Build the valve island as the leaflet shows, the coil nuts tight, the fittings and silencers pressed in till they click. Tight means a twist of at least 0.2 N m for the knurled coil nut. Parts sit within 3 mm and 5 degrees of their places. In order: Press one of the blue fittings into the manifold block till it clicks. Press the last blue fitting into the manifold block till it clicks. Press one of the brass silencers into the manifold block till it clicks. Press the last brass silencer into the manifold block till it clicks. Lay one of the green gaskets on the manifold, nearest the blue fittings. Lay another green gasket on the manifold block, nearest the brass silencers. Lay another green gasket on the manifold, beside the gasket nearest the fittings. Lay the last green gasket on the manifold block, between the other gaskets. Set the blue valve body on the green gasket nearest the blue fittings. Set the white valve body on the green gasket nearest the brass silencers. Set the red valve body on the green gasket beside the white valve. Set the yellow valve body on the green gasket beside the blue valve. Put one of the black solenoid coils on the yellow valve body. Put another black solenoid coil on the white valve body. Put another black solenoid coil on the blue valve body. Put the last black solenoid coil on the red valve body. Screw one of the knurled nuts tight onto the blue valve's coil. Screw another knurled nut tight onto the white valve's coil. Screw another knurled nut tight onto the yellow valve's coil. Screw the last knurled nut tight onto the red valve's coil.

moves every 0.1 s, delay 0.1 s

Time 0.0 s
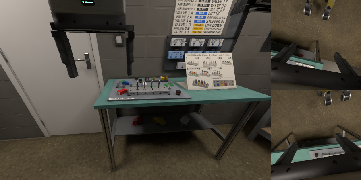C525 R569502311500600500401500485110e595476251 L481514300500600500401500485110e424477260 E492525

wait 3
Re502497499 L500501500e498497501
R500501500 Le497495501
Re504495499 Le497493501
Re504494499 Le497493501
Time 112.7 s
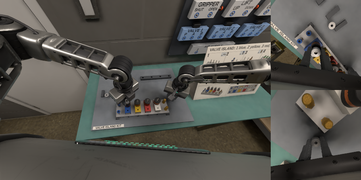C557 R552623314500600500409500542024e608534284 L489602299500600500580500560025e419531309 E504557

L500500500500560500500
L500500500500560500500
L500500499500559500500e504493501
L500500499500559500500
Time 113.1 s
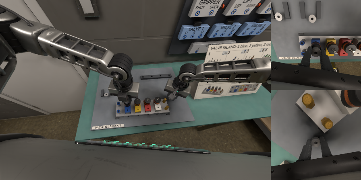C557 R552622314500600500409500542024e608534284 L489601298500600500593500464025e421525310 E504557

L500500499500560500500
L500500499500560500500e502491501
L500500499500559500500
L500500500500559500500
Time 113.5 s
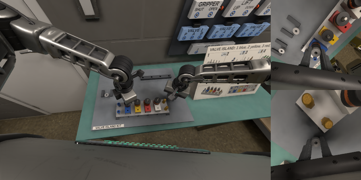C557 R552623314500600500409500542024e608534284 L489602298500600500540500408025e422524310 E504557

L500500500500559500500
L500500500500559500500
L500500500500560500500e503493500
L500500500500560500500
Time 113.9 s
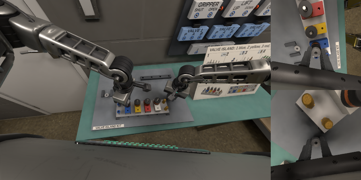C557 R552623314500600500409500542024e608534284 L489602298500600500454500411025e423522310 E504557

L500500500500559500500
L500500500500559500500e501493501
L500500500500560500500
L500500500500560500500
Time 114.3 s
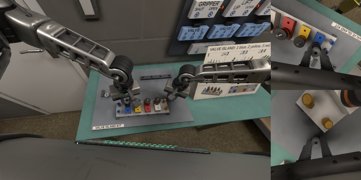C557 R552624314500600500409500542024e608534284 L489603298500600500400500493025e424519310 E504557

L500500500500559500500
L500500500500559500500e501493500
L500500500500559500500
L500500500500559500500
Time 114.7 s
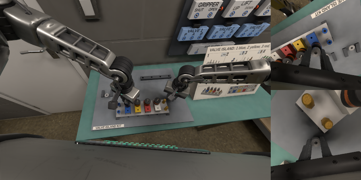C557 R552624314500600500409500542024e608534284 L489602298500600500432500573025e425517310 E504557

L500500500500560500500
L500500500500556500500e504494499
L500500500500534500500
L500500500500512500500
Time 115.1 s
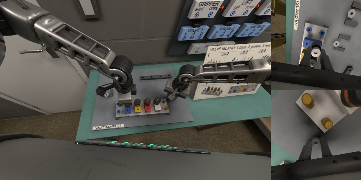C557 R552622314500600500409500542024e608534284 L489601299500600500499500600025e426514310 E504557

hold
hold
L500500500500475500510
L500500500500450500500
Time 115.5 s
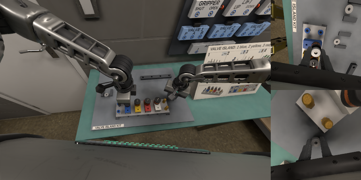C557 R552622314500600500409500542024e608534284 L489601298500600500496500600025e426514310 E504557

L500500500500441500500
L500500500500441500500e497504501
L500500500500441500500
L500501500500441500500e499503500
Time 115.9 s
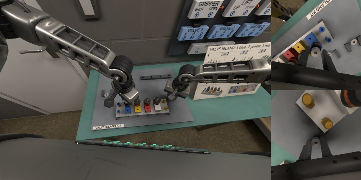C557 R552624314500600500409500542024e608534284 L489602298500600500414500552035e425518310 E504557

L500501500500440499500
L500499500500440499500
L500500500500441500500
L500500500500441500500e500505500
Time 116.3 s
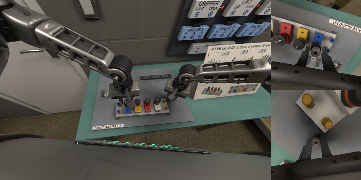C557 R552623314500600500409500542024e608534284 L489602298500600500406500465035e423519310 E504557

L500500500500441500500
L500500500500441500500
L500500500500441500500e498505500
L500500500500440500500
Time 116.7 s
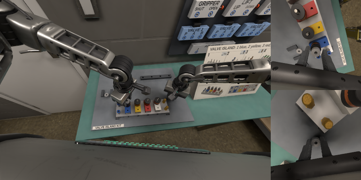C557 R552623314500600500409500542024e608534284 L489602298500600500458500409035e423521310 E504557

L500500500500440499500
L500500500500441499500e498506499
L500500499500441500500
L500500500500441500500
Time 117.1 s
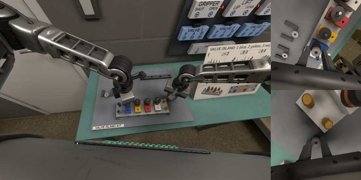C557 R552623314500600500409500542024e608534284 L489602298500600500555500416035e421524310 E504557

L500500500500441500500e498506500
L500501500500441500500
L501500500500441500500
L500500500500440500500e499507499
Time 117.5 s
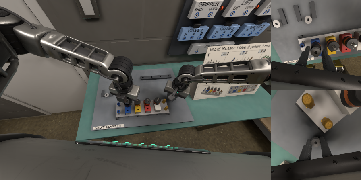C557 R552623314500600500409500542024e608534284 L489602298500600500600500490035e420528310 E504557

Re501501499 L499500500500440500500
L500500501500441500500e498507499
L500501500499441500500
L500500500500449500465e499505499
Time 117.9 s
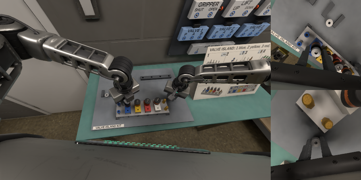C557 R552624314500600500409500542024e608535284 L489602299500600500577500564035e420531309 E504557

L500500500500490500500
L500499500500535500500
L500500500500556500500e503490502
L500500500500559500500
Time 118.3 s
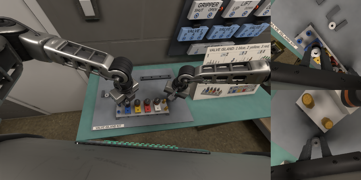C557 R552624314500600500409500542024e608535284 L489603298500600500580500560025e419532309 E504557

L500500500500559500500
L500500500500560500500
L500500500500560500500e503492502
L500500500500559500500
